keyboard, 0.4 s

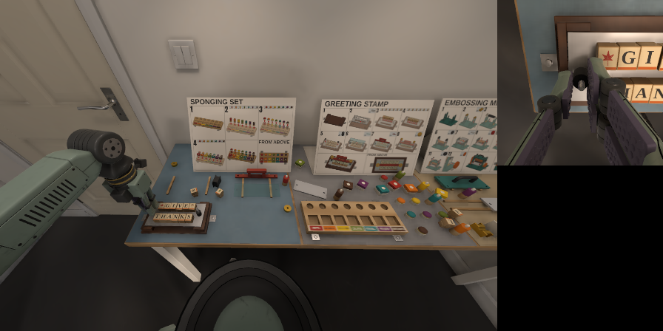R -316 467 271, 0 100 0, 100 0 -2, 13. Base. Head 0 46. Camera 539, 0 72 70, 100 0 0

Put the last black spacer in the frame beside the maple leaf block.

> f3 x5
